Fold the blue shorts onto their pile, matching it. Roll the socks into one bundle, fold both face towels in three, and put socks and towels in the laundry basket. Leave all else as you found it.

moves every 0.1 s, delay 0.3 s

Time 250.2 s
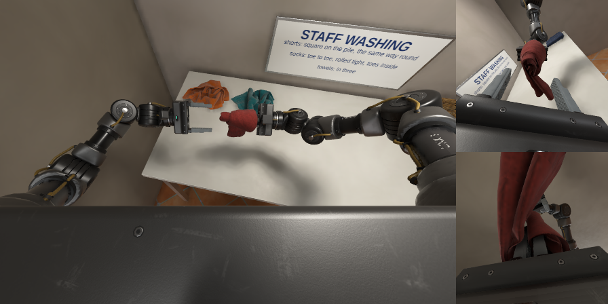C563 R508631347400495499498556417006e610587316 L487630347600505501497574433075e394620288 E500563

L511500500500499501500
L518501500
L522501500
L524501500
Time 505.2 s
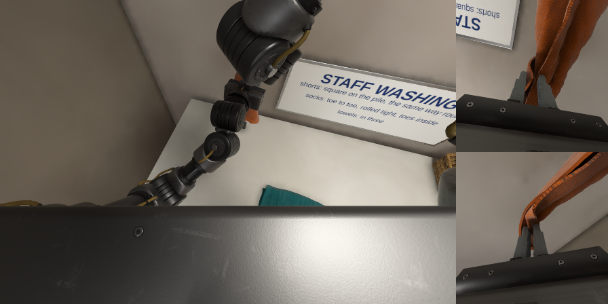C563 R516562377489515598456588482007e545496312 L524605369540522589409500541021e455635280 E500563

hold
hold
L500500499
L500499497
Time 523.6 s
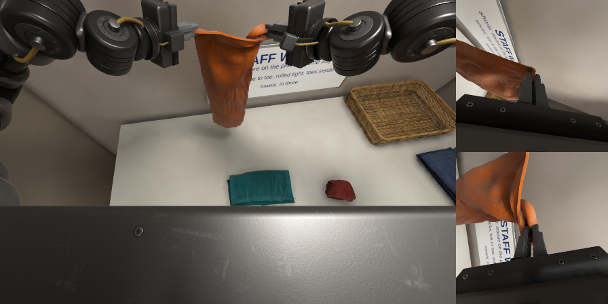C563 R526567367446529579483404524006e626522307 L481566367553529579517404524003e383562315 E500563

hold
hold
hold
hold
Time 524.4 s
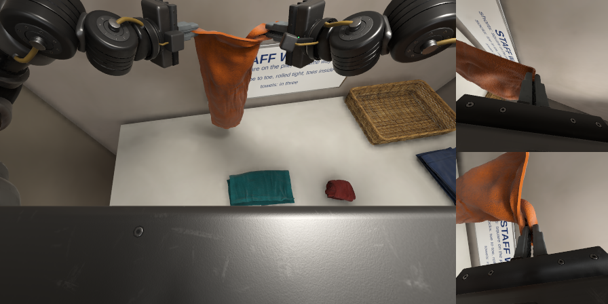C563 R526567367446529579483404524006e626522307 L481566367553529579517404524003e383562315 E500563

hold
hold
hold
hold
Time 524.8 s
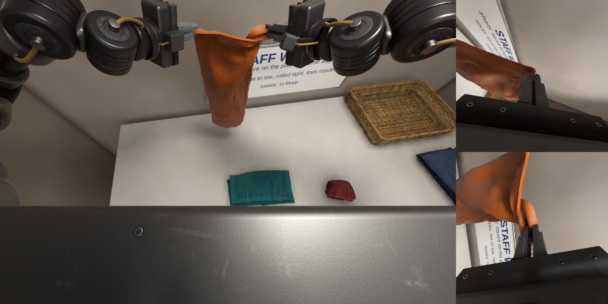C563 R526567367446529579483404524006e626522307 L481566367553529579517404524003e383562315 E500563

hold
hold
hold
hold
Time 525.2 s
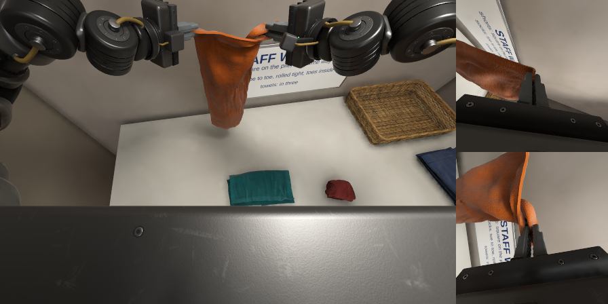C563 R526567367446529579483404524006e626522307 L481566367553529579517404524003e383562315 E500563

hold
hold
hold
hold
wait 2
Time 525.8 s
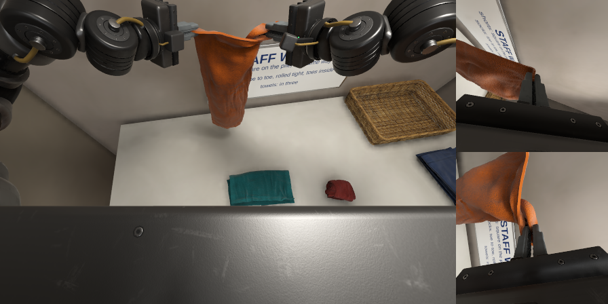C563 R526567367446529579483404524006e626522307 L481566367553529579517404524003e383562315 E500563

R500499499497500504500
R500499499495501507500
R501500500493501509500
R501500500493502510500
R501500500492502511500
R501500500491502511500
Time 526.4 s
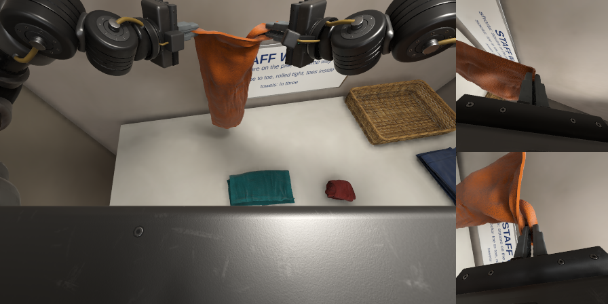C563 R526566367444530577490405529006e627523307 L481566367553529579517404524003e383562315 E500563

R501500500491502512500
R501499499490502512500
R501500499489502513500
R502499500489502514500
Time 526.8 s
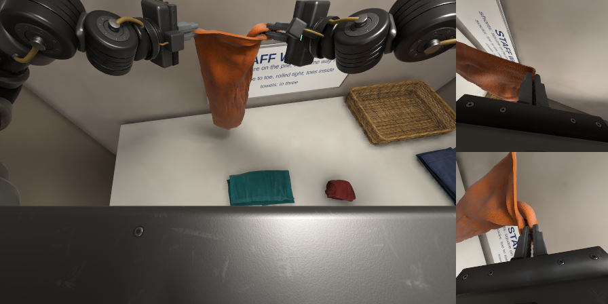C563 R527567367442530576504408540006e629524306 L481566367553529579517404524003e383562315 E500563

R502500500488502514500
R501500499488502515500e504501496
R501500499487503515500
R501500500486503515500
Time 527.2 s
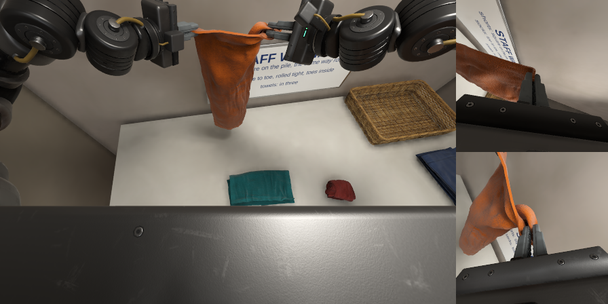C563 R527567367439531573521418552006e631526304 L481566367553529579517404524003e383562315 E500563

R501499500485503515500
R501499500485503516500
R502499499485503516500
R502500499484503516500
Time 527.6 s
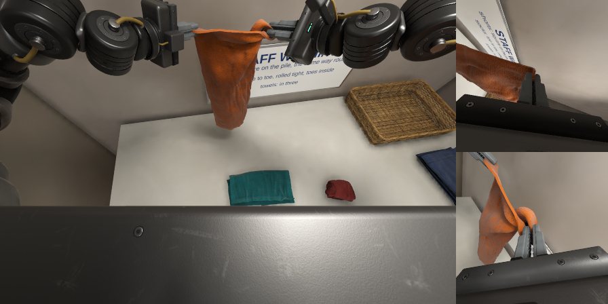C563 R528567367435531569538434565006e633526303 L481566367553529579517404524003e383562315 E500563

R502500499483503516500
R501500500483503516500
R501500500483503515500
R501500500483503515500
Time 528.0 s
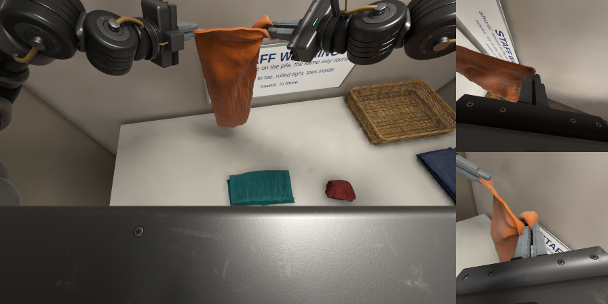C563 R528566367431532565552459575006e634528302 L481566367553529579517404524003e383562315 E500563

R501500499482504515500
R501499499482504515500e502501498
R501499499482504515500
R502499500482503515500
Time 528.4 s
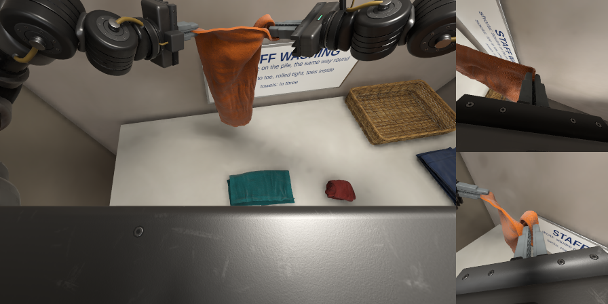C563 R529567367428532561561488578006e636530301 L481566367553529579517404524003e383562315 E500563

R502500500482503514500
R501500500482503513500
R501500499482504513500e502500498
R501500499482504513500
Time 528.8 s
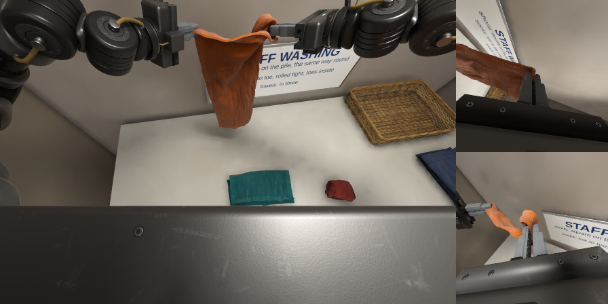C563 R529567367424532557564519574006e637531300 L481566367553529579517404524003e383562315 E500563

R501499500483504512500
R501500500483503511500
R501500499483503511500
R502500499483503511500
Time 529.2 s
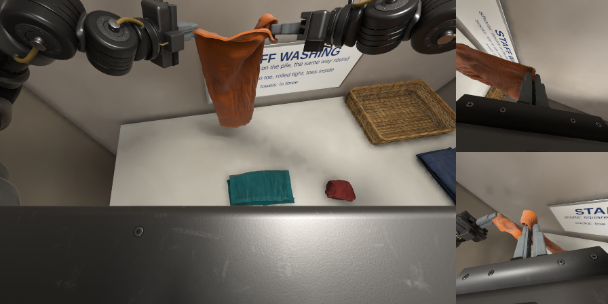C563 R530567367422533553562546563006e638532299 L481566367553529579517404524003e383562315 E500563

R502499500484503510500
R501500500485503509500
R500500499485503509500e501499499
R500500499486503508500
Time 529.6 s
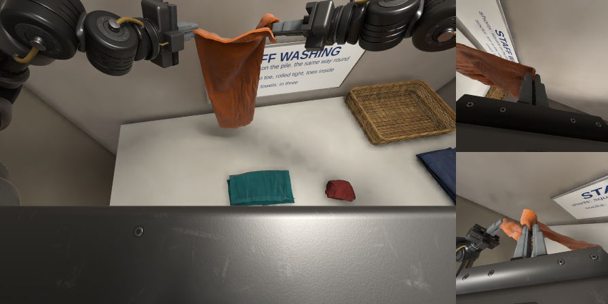C563 R530567367419533549557567548005e638533299 L481566367553529579517404524003e383562315 E500563

R501499500487502508500
R501499500487502507500
R501500500488502506500
R501500500489502506500
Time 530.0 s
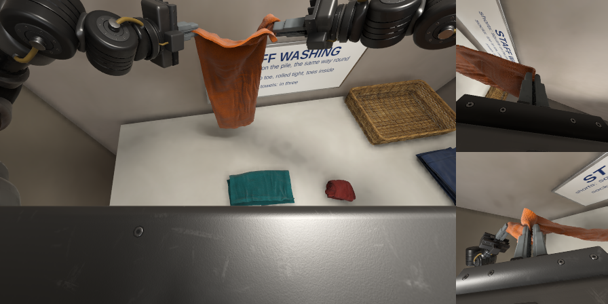C563 R530566367418534545550580532005e639533299 L481566367553529579517404524003e383562315 E500563

R501500499490502505500
R501499499491502505500
hold
hold
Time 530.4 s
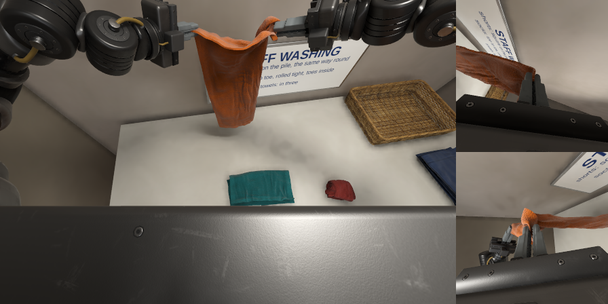C563 R531567367416534542544588518005e639534299 L481566367553529579517404524003e383562315 E500563

R499500500499500500500
hold
hold
hold
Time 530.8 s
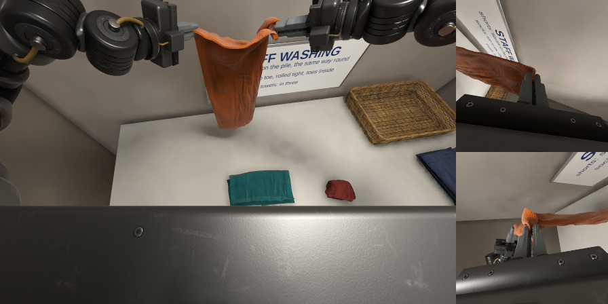C563 R531566367416534542543590513005e639534299 L481566367553529579517404524003e383562315 E500563

hold
hold
hold
hold
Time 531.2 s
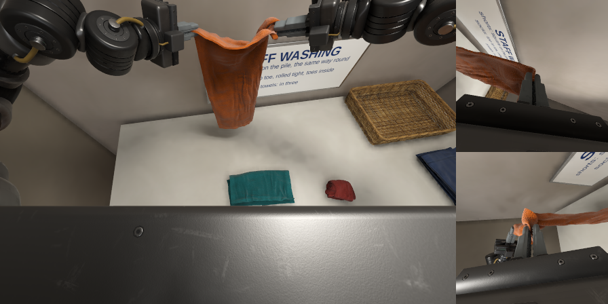C563 R531566367416534542543589513005e639534299 L481566367553529579517404524003e383562315 E500563

L497500499
L495500499
L492500499
L490499500
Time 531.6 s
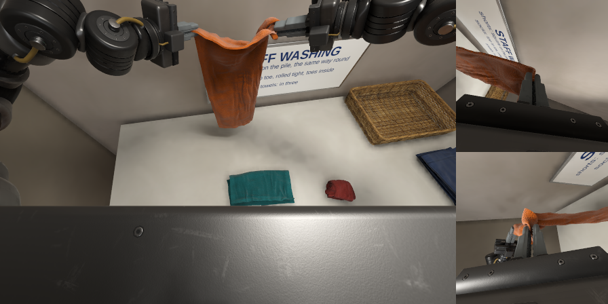C563 R531567367416534542543589513005e639534299 L481566367553529579517404524003e382562314 E500563

L489499500
L489499500
L491500499
L493500499
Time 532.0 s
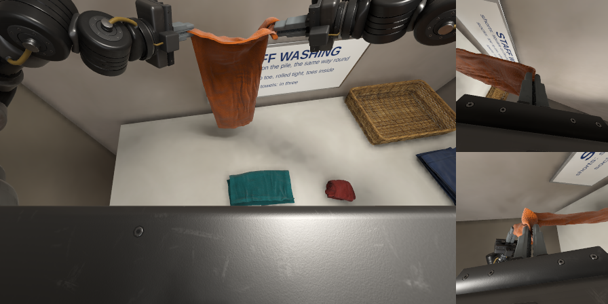C563 R531566367416534542543589513005e639534299 L477566367553529579517404524003e379563312 E500563

L496500500
L498500500
Le498497499
hold
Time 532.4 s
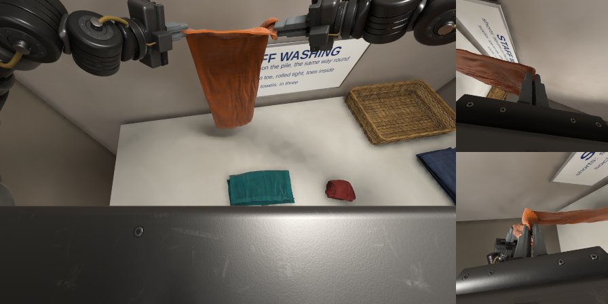C563 R531566367416534542543589513005e639534299 L474566367553529579517404524003e377563310 E500563

hold
hold
hold
hold
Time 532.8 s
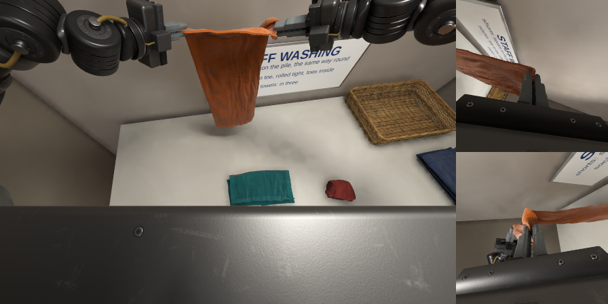C563 R531566367416534542543589513005e639534299 L474566367553529579517404524003e376562309 E500563

hold
hold
hold
hold
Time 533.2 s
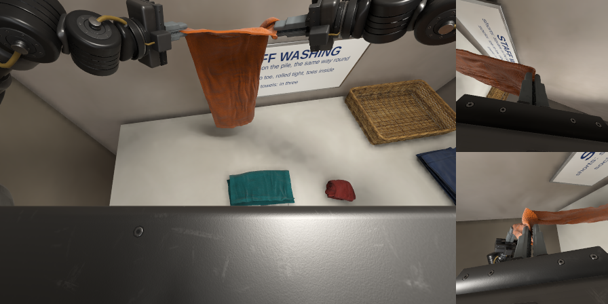C563 R531566367416534542543589513005e639534299 L474566367553529579517404524003e376562309 E500563

hold
hold
hold
hold
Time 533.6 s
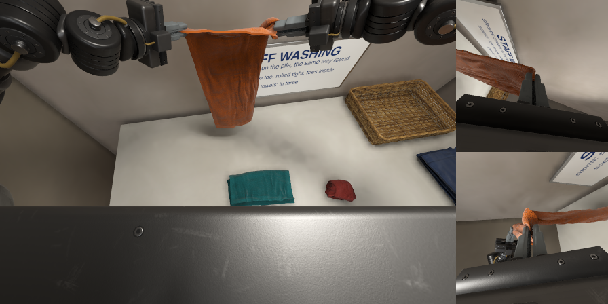C563 R531566367416534542543589513005e639534299 L474566367553529579517404524003e376562309 E500563

hold
hold
hold
hold
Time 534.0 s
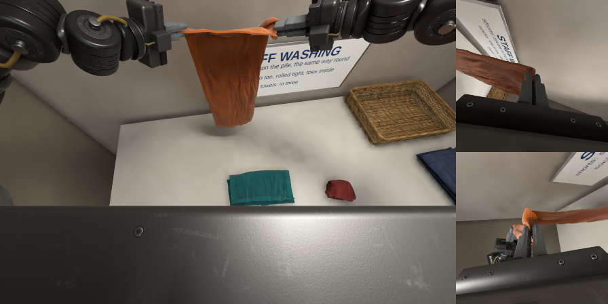C563 R531566367416534542543589513005e639534299 L474566367553529579517404524003e376562309 E500563

hold
hold
hold
hold
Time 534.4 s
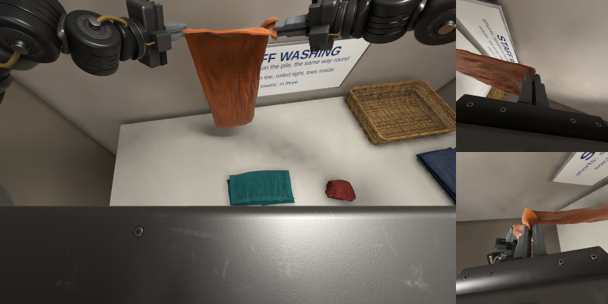C563 R531566367416534542543589513005e639534299 L474566367553529579517404524003e376562309 E500563

hold
Re503511500
Re504521501
Re502528503
Re503529502
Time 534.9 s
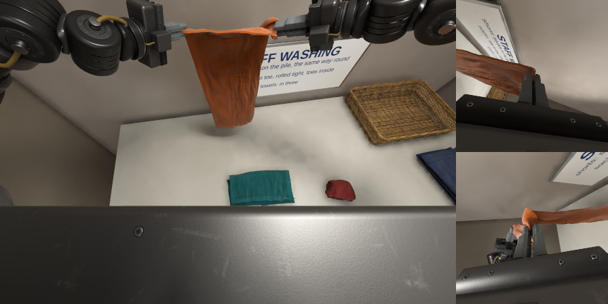C563 R531566367416534542543589513005e639535299 L474566367553529579517404524003e376562309 E500563

Re501531503
Re500531504
Re497529504
Re495529505
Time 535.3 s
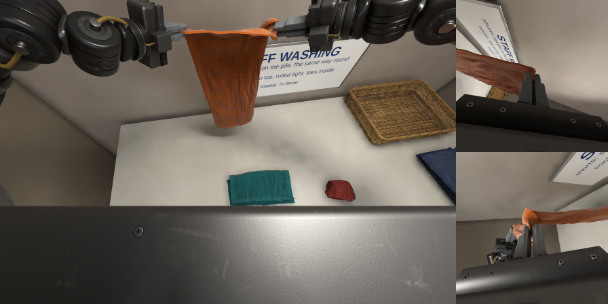C563 R531567367416534541543589513005e639546300 L474566367553529579517404524003e376563309 E500563

Re493530506
Re492532505
Re490532506
Re488530507
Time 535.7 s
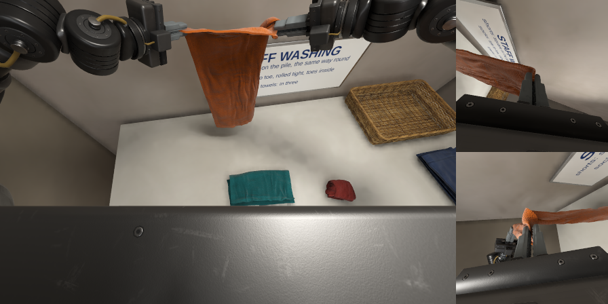C563 R531566367416534542543589513005e638558302 L474566367553529579517404524003e376562309 E500563

Re486532507
Re483532508
Re480531509
Re477530510
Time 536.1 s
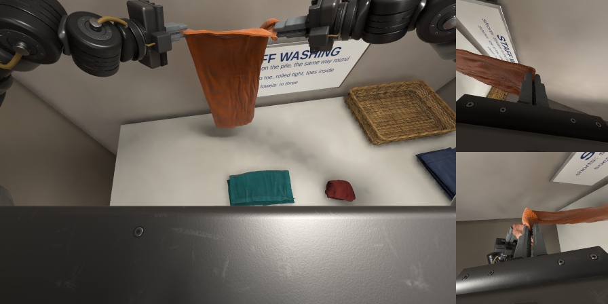C563 R531567367416534541543589513005e633570304 L474566367553529579517404524003e376563309 E500563

Re474529511
Re472529511
Re469527512
Re466524513
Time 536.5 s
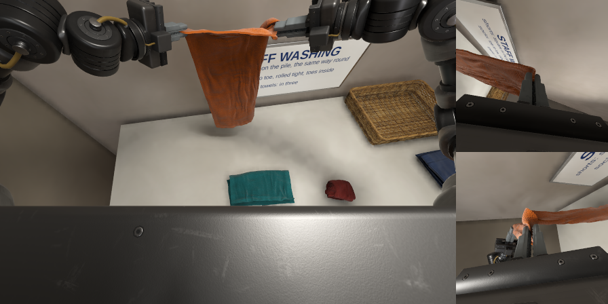C563 R531567367416534541543590513005e625582308 L474566367553529579517404524003e376563309 E500563

Re471518510
hold
hold
hold
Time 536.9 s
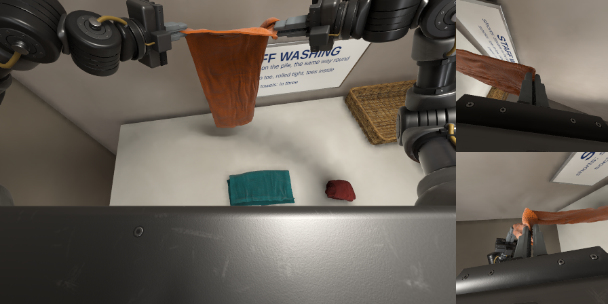C563 R531566367416534541542590513005e613591312 L474566367553529579517404524003e376562309 E500563

hold
hold
hold
hold
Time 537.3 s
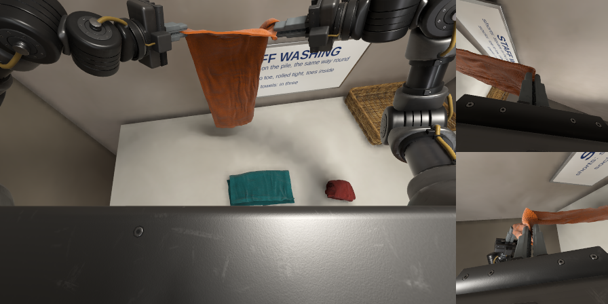C563 R531567367416534542543589513005e612591313 L474566367553529579517404524003e376563309 E500563

hold
hold
hold
hold
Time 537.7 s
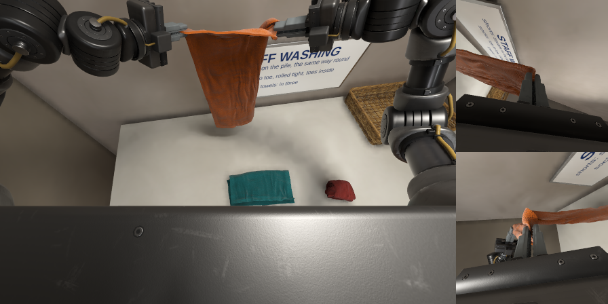C563 R531567367416534542543589513005e612591313 L474567367553529579517404524003e376563309 E500563

hold
hold
hold
hold
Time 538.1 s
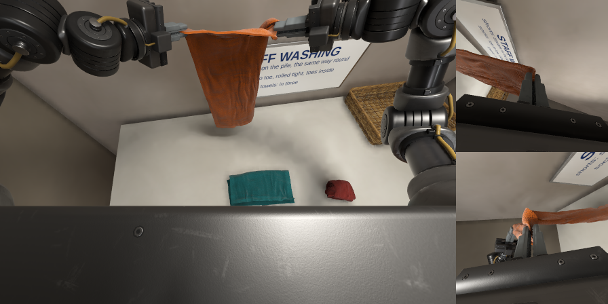C563 R531567367416534542543589513005e612591313 L474566367553529579517404524003e376563309 E500563

hold
hold
Re515492495
Re528483490
Re535477487
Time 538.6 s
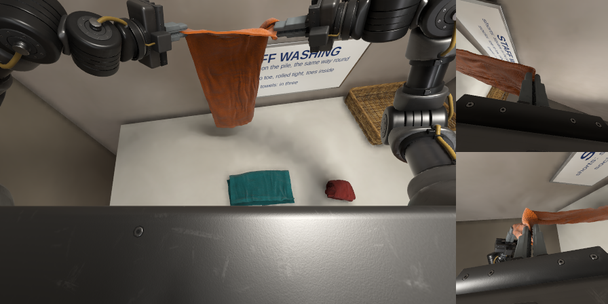C563 R531567367416534542543589513005e612591313 L474566367553529579517404524003e376563309 E500563

Re533474487
Re529474488
Re526472489
Re524471489
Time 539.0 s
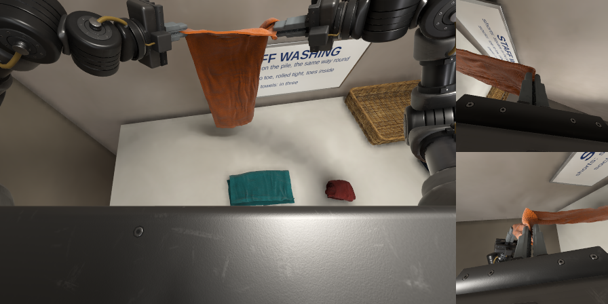C563 R531567367416535542543589513005e623583309 L474566367553529579517404524003e376563309 E500563

Re521471490
Re518471491
Re515471492
Re513469493
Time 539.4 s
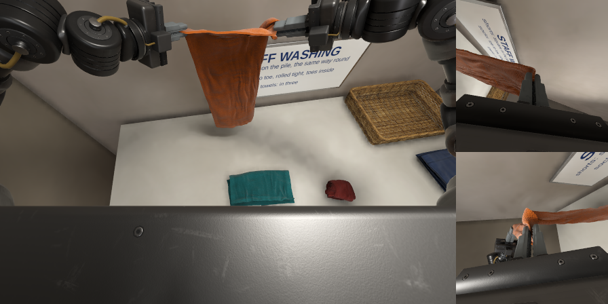C563 R531567367416534542543589513005e632572305 L474566367553529579517404524003e376563309 E500563

Re511471493
Re509470494
Re507470495
Re506472495
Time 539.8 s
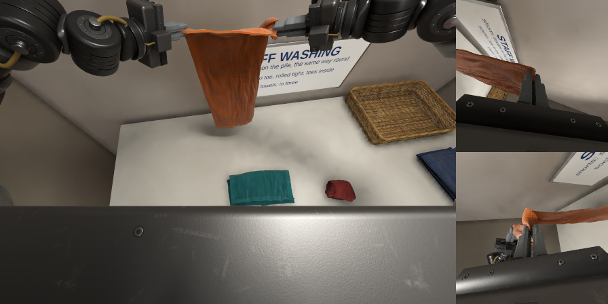C563 R531566367416534542543589513005e637560302 L474566367553530579517404524003e376562309 E500563

Re505472495
Re502472496
Re500472497
Re499472497
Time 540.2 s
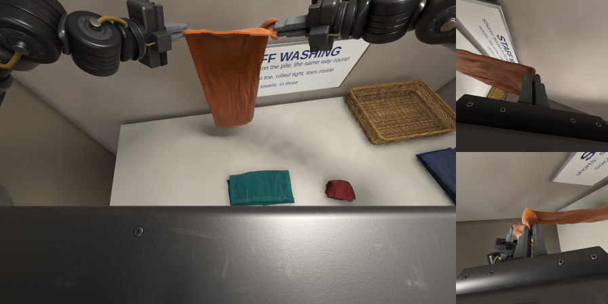C563 R531567367416534541543589513005e639550301 L474567367553529579517404524003e376563309 E500563

Re498471497
Re497471497
R500500499500501500500e496475498
R500500499501503500500
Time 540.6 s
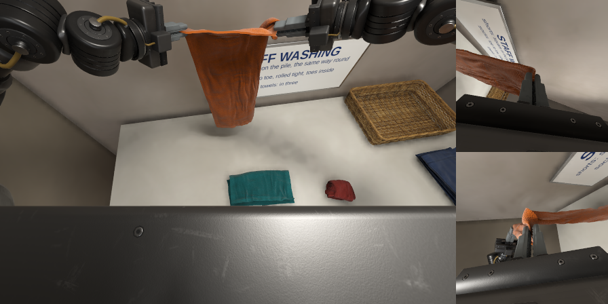C563 R531566367416534542543590513005e639538299 L474566367553529579517404524003e376562309 E500563

R500500500503505500500
R500500501504506500500
R500499500505507499500
R499499500505508499500
